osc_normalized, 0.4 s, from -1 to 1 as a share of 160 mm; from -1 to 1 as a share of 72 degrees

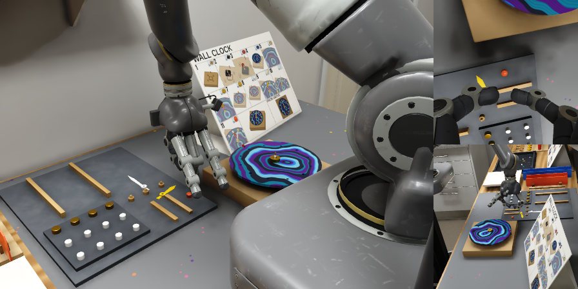R 552 -42 78, -8 1 -100, -98 16 9, 16, tips 0 -22 158, 30 124 158, 0 17 159, -30 123 158. Base. Camera -107 379 529, 71 -55 -44, -62 -79 -1

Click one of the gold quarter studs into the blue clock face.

[0.236, 0.627, -0.100, 0.002, -0.018, 0.409, 0.77, 0.000, 0.000, 0.000, 0.000, 0.000, 0.000, 0.000, 0.000, 0.000, 0.000, 0.000, 0.000, 0.000, 0.000, 0.000]
